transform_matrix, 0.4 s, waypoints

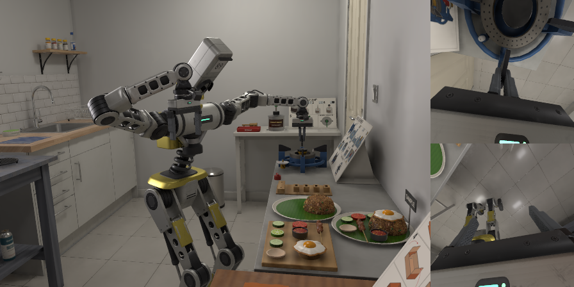R 300 -290 325, 0 0 -100, 0 -100 0, 110. L 203 707 134, 0 0 -100, -87 -49 0, 7. Base. Camera 1213 -1162 534, -65 73 -19, 75 66 -4
right matrix: 1.000 0.000 0.000 0.300 0.000 -1.000 0.001 -0.290 0.000 -0.001 -1.000 0.325; gripper: 0.110
left matrix: 0.492 -0.870 0.000 0.203 -0.870 -0.492 0.005 0.707 -0.004 -0.003 -1.000 0.134; gripper: 0.007
base: 0.000 0.000 0.000

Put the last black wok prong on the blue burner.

left matrix: 0.492 -0.870 0.005 0.202 -0.870 -0.492 -0.002 0.707 0.004 -0.003 -1.000 0.128; gripper: 0.000
